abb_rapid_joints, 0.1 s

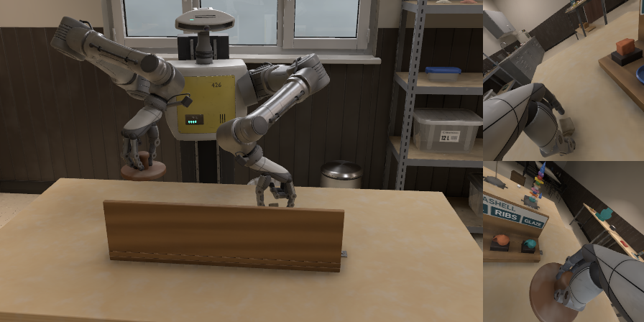R joints 117 53 -104 94 -94 88 -71, 638 -179 143, 0 0 -100, 64 -77 0, 18, tips 16 33 134, 27 66 135, 5 68 135, -11 47 60. L joints 102 36 -103 65 -91 99 -42, 697 172 21, 6 0 -100, 4 -100 0, 33, tips 13 -17 134, 16 -85 135, 6 -47 80, -11 -43 71. Torso joints 551. Base. Camera 1836 -20 601, -93 8 -36, 9 100 -1
T_ROB_R: MoveAbsJ [116.9,53.1,-103.6,93.5,-94.4,88.2,-70.8], vmax, fine, tool0;
T_ROB_R: g_MoveTo 18.3;
T_ROB_R: Set_thumb [15.6,32.6,134.0];
T_ROB_R: Set_index [26.7,66.0,135.2];
T_ROB_R: Set_middle [5.3,68.3,135.2];
T_ROB_R: Set_ring [-10.8,47.1,60.1];
T_ROB_L: MoveAbsJ [101.5,35.5,-103.4,65.4,-91.2,98.5,-41.6], vmax, fine, tool0;
T_ROB_L: g_MoveTo 32.9;
T_ROB_L: Set_thumb [13.0,-16.7,134.1];
T_ROB_L: Set_index [15.9,-84.7,135.4];
T_ROB_L: Set_middle [6.3,-46.8,80.0];
T_ROB_L: Set_ring [-10.7,-43.4,71.4];
Set_torso [551.0];
Set_base [0.0,0.0,0.0];

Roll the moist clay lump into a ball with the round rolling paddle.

T_ROB_R: MoveAbsJ [117.0,53.1,-103.6,93.6,-94.4,88.3,-70.7], vmax, fine, tool0;
T_ROB_R: g_MoveTo 3.6;
T_ROB_R: Set_thumb [13.6,64.6,121.0];
T_ROB_R: Set_index [22.9,51.0,129.3];
T_ROB_R: Set_middle [5.4,50.6,127.2];
T_ROB_R: Set_ring [-10.8,46.4,60.4];
T_ROB_L: MoveAbsJ [103.2,37.1,-103.2,68.4,-91.8,98.6,-39.4], vmax, fine, tool0;
T_ROB_L: g_MoveTo 35.6;
T_ROB_L: Set_thumb [13.0,-14.7,134.1];
T_ROB_L: Set_index [16.4,-86.2,135.4];
T_ROB_L: Set_middle [6.3,-46.9,80.2];
T_ROB_L: Set_ring [-10.7,-43.2,71.4];
